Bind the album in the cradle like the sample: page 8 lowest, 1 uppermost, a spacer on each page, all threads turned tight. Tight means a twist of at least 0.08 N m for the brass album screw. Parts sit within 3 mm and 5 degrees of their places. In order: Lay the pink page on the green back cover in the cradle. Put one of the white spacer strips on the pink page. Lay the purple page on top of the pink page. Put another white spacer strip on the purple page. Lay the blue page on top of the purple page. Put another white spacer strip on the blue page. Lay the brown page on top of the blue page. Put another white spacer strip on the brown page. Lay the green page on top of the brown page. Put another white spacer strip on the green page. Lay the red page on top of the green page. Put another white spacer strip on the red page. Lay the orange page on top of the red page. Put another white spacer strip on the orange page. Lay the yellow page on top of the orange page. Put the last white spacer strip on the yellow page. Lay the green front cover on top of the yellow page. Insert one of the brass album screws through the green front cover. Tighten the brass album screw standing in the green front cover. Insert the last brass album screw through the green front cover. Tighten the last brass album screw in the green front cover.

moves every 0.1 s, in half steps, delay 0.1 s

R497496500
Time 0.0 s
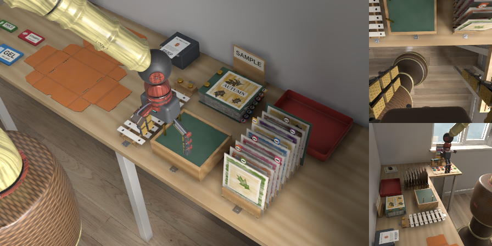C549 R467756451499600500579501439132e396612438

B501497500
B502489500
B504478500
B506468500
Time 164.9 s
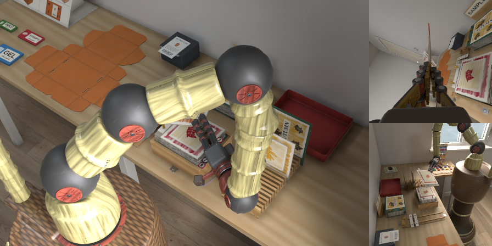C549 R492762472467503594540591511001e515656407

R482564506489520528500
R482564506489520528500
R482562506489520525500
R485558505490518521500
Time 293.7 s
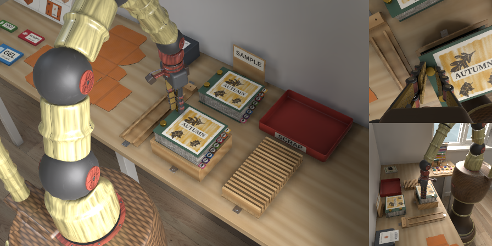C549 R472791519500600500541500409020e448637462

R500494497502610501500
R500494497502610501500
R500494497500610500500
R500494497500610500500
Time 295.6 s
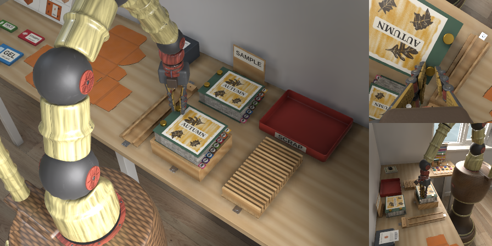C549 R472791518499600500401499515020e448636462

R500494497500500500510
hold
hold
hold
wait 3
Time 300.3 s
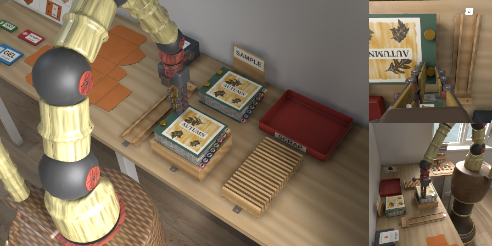C549 R472790518499600500420500560020e448636462

hold
R500496497500524500490
R500496497500568500500
R501496496500600500500
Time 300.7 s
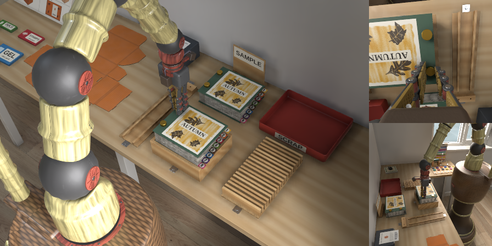C549 R472790518499600500429500571019e448636462

R501496496500610500500
R501496496500610500500
R501496496500610500500
R501496496499610502500
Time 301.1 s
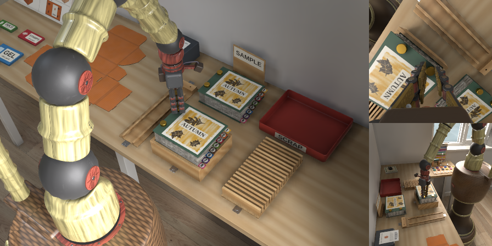C549 R471790519499600500503500600019e448636461

R501496496499610502500
R501496496500610500500
R500496494500610500500
R500496494499610502500
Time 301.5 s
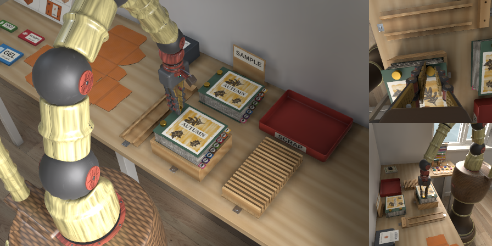C549 R472790519499600500576500565019e448636462

R500496494499610502500
R500496494499610502500
R500496494499610502500
R500496494499610502500
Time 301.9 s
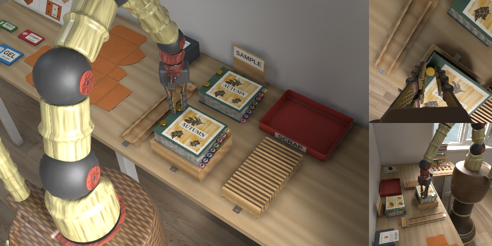C549 R472790519499600500599501488019e448636461

R498496493499610502500
R498496493499610502500
R497496495499610502500
R498496496499610502500
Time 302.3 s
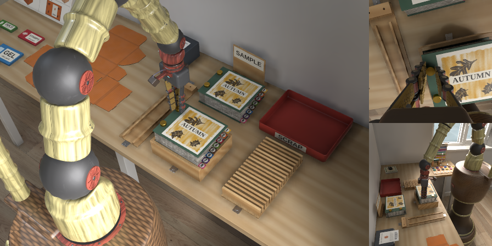C549 R472790519499600500558501419019e448636461

R498496496499610502500
R498496496500610500500
R498496496500610500500
R498496496500610500500
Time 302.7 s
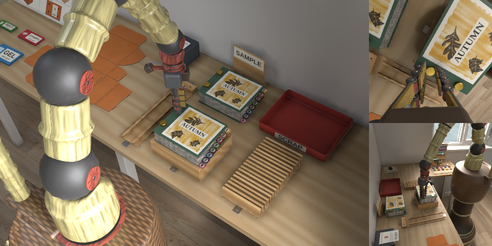C549 R472790518500600500479500402019e448636462

R498496496500610503500
R498496496502610501500
R500496497500610500500
R500496497499610502500
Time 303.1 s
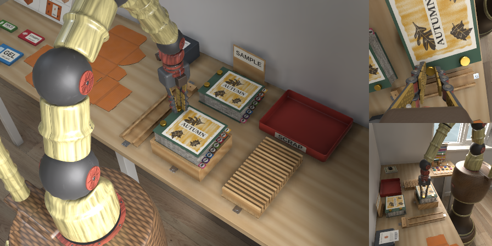C549 R472790518500600501414500449019e448636461

R500496497499610502500
R500496497500584500500
R500496497500540500500
hold
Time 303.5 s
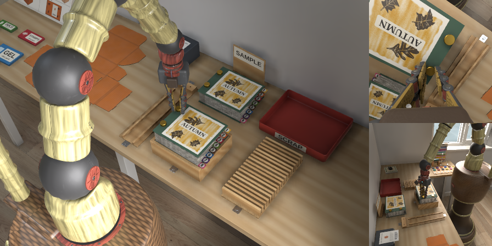C549 R472790518500600500401500515019e448636462

R500496497500502500500
hold
hold
R500496497500500500511e507496514
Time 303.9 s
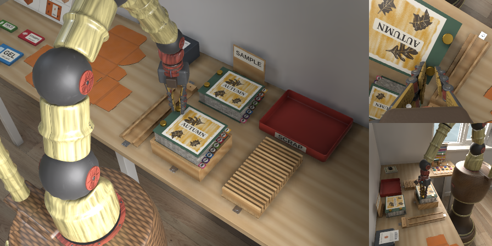C549 R472790518500600500401500517019e448636462

hold
hold
hold
hold
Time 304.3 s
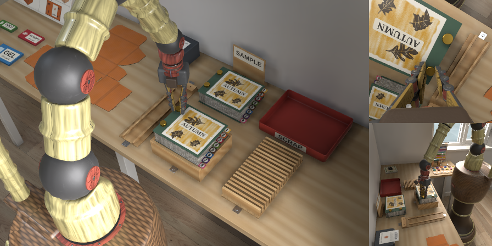C549 R472790518500600500401500517023e448636462

hold
R501496498500478500500
R503496497500438500500
R501496496500410500500
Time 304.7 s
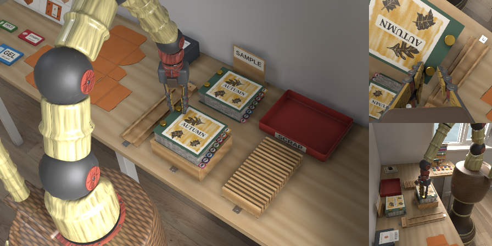C549 R472790518500600500400500504030e448636462

R500496497500402500500
R500496497500402500500
R500498497502402501500
R500498497502402501500
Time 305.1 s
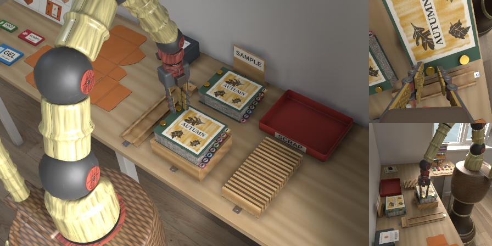C549 R472790518500600500423499436030e448636462

R501496498500402500500
R501496498500402500500
R500496497500402500500
R501496496500402500500
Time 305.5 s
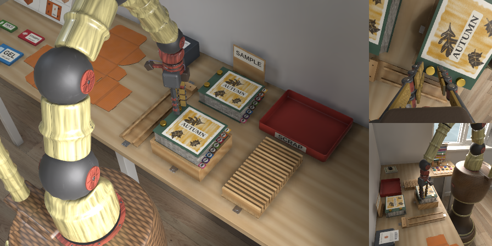C549 R472790519499600500486500401030e449636462

R501496496500402500500
R500498497500402500500
R500498497500402500500
R500496497500402500500
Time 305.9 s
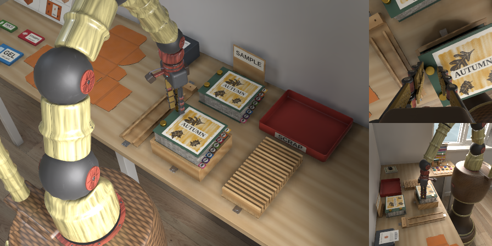C549 R472790518500600499557500418030e448636462

R500496497500402500500
R500496497500424500500
R500498497500464500500
hold
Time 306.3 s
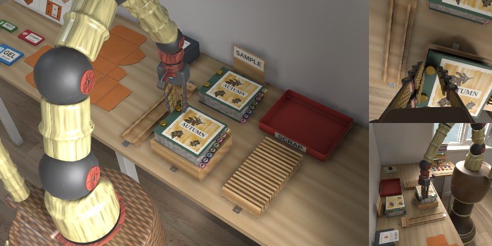C549 R472790518500600499594500465030e448636462

hold
R501496496500500500482
hold
hold
hold
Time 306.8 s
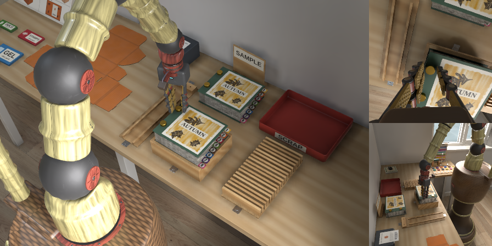C549 R472790518500600499594500466027e448636462

hold
R501496498
hold
hold
R501496498501522498490
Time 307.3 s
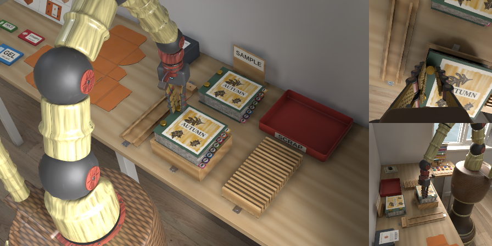C549 R472790518500600499594500466019e448636463

R501496498501560498500
R500496497502586501500
R500496497502594501500
R500496497500594500500
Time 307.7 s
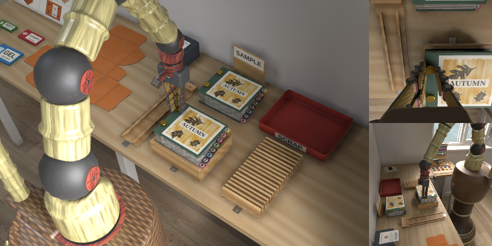C549 R472790518500600499575500434019e448636462

R501496496500594500500
R501496496501596498500
R501496496500596500500
R501496496500594500500
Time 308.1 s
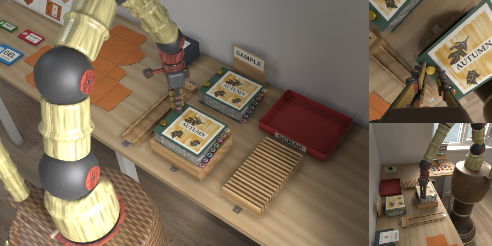C549 R471790519499600500513500401019e448636462

R502496494500594500500
R502496494500594500500
R502496494500594500500
R501496493498596499500
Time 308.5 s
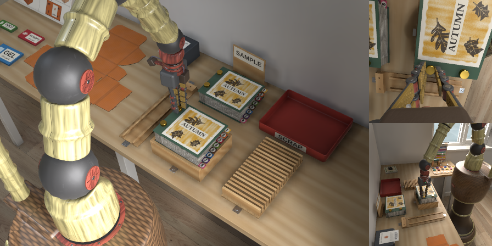C549 R471790519499600500445500416019e449636462

R500496494498596499500
R498496496500574500500
R498496496500536500500
Re508504515
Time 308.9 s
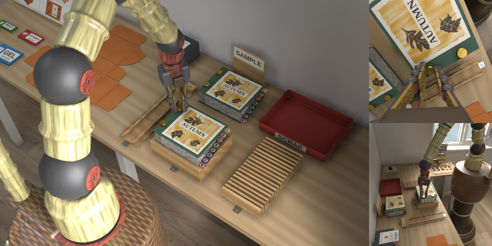C549 R472790519500600500406500467019e448636462

hold
hold
hold
R501498496500544500500
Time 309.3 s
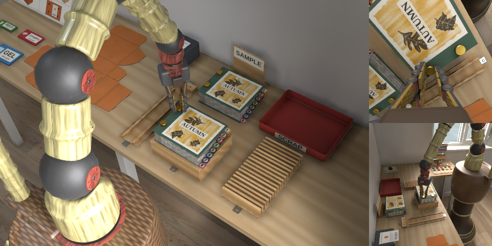C549 R472790519500600500404500471019e448635463

R501498496502582501500
R500498494502562501500
hold
hold
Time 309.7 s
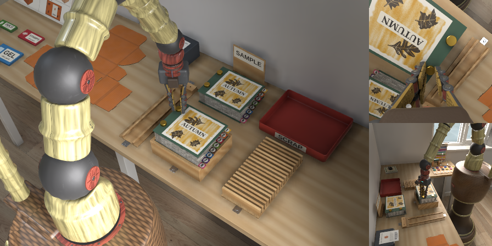C549 R472790519500600501400500508019e449635462

hold
R501498496497500500517
hold
hold
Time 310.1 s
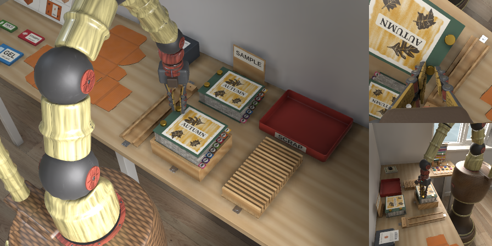C549 R472790519500600500400500510019e449635462

hold
hold
R500498497
hold
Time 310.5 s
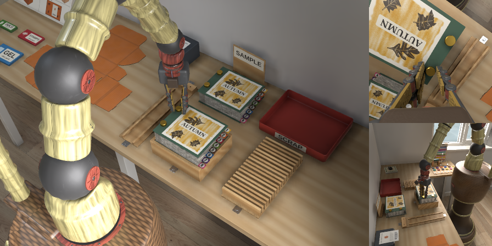C549 R472790518500600500400500510031e449636463

hold
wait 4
R500498497
hold
hold
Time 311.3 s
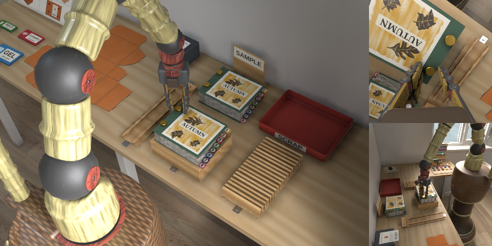C549 R472790518500600500400500510036e449636463

hold
R500472497
R500446497502500501534
R495430493
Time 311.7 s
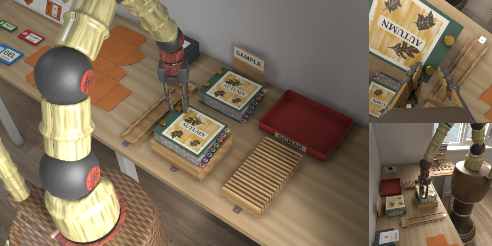C549 R472787519500600500400500510036e448635462

R489428485500500500500
R485420487
R482414484
R480412483
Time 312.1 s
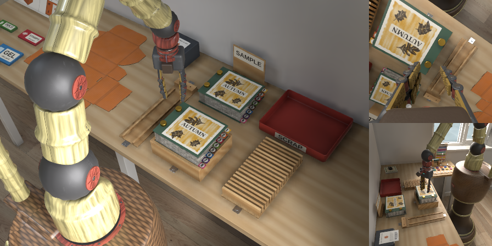C549 R469771516500600501400500510049e444625453

R480420483
R489448488
hold
hold
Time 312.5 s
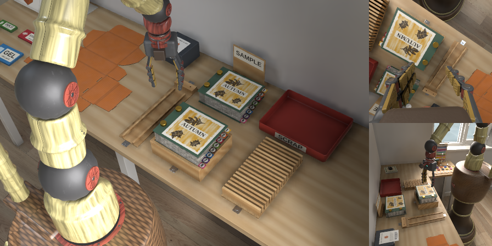C549 R466758513500600501400500510070e439617442

hold
hold
hold
R498494496
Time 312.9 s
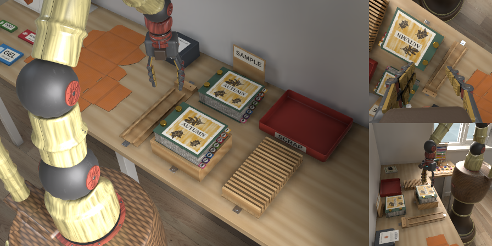C549 R466758514499600500400499510070e439617443

R498494496
hold
hold
hold
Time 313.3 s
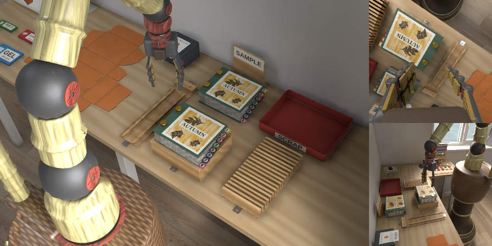C549 R465758514499600500400499510070e439617443

hold
hold
hold
hold
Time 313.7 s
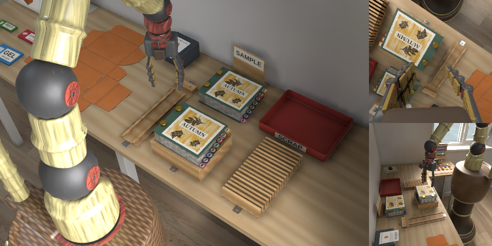C549 R466758514499600500400499510070e439617443

hold
hold
hold
hold
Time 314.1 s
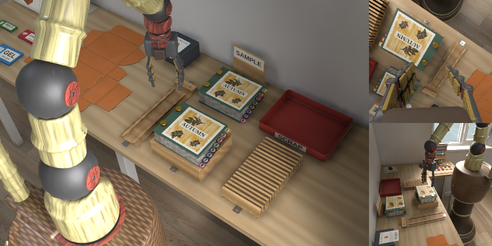C549 R466758514499600500400499510070e439617443

done
